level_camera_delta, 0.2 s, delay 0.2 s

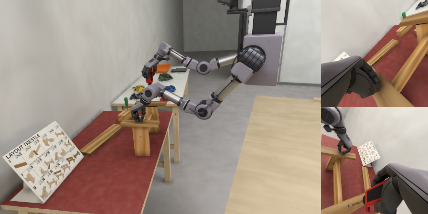R -94 353 1605, -14 99 7, -84 -8 -53, 31, tips -7 19 121, 22 61 123, 5 69 124, -13 77 122, -32 65 110. L -158 546 1286, 0 100 0, 89 0 -46, 4, tips 15 -38 124, 21 -57 125, 5 -56 125, -11 -40 66, -27 -38 59. Base. Camera 801, -2 34 94, 100 6 0

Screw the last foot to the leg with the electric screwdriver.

R501506501500500500485t518548483i498479490m500485495r503493499l506502499 L500501500500500500499t500500500i500500500m500500500r500500500l500500500 B500500500
